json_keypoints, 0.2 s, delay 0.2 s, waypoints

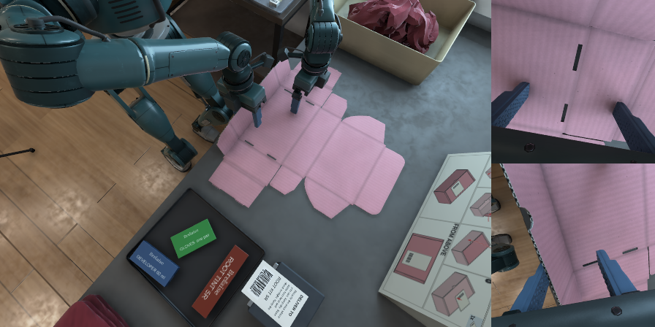R 438 -32 62, 16 -1 -99, 99 1 16, 60. L 514 153 15, 1 0 -100, -3 100 0, 110. Base. Camera 665 -313 652, -24 27 -93, 80 60 -3
{"right": {"points": [418.2, -30.9, 180.9, 398.0, -32.0, 56.0, 477.1, -31.5, 68.9]}, "left": {"points": [512.9, 152.7, 134.8, 512.1, 217.6, 14.8, 516.2, 87.8, 14.9]}, "base": [0.0, 0.0, 0.000]}

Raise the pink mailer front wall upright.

{"right": {"points": [479.4, -31.7, 182.2, 444.5, -32.1, 60.7, 524.0, -31.6, 63.9]}, "left": {"points": [511.3, 153.6, 126.5, 511.1, 218.7, 6.5, 512.9, 88.7, 6.4]}, "base": [0.2, 0.3, 0.000]}
